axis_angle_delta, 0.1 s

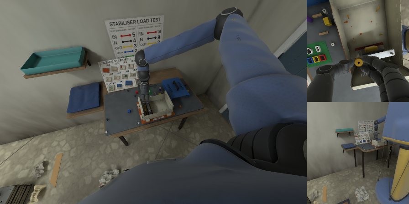R 667 -129 902, -1 0 -100, -96 29 1, 19, tips 0 -21 177, 15 20 178, -15 19 177. Base. Head -17 53. Camera 129 -28 1577, 58 -18 -80, -30 -96 0

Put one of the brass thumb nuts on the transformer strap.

position: -0.1 0.1 0.2; rotation: 0.00 0.00 1.00 22.7; gripper: 3.0; thumb: 0.0 -0.6 -0.1; index: 0.0 0.6 0.0; middle: 0.0 0.6 0.0
base: 0.0 0.0 0.0
